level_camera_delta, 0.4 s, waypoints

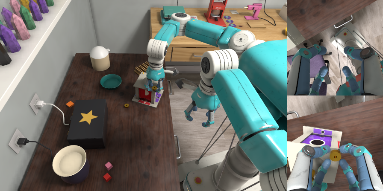R 57 648 653, 0 100 0, -84 0 -55, 30, tips 0 -22 123, 21 0 123, 0 21 123, -21 0 124. L 189 512 385, 0 100 -1, -29 1 96, 49, tips 0 32 123, 31 0 123, 0 -31 123, -31 0 123. Camera 775, 1 73 68, 100 -1 0

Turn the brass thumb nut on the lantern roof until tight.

R499502500500538500475t500509500i493500500m500492501r510500500 L500500500500500500501t500500500i500500500m500500500r500500500
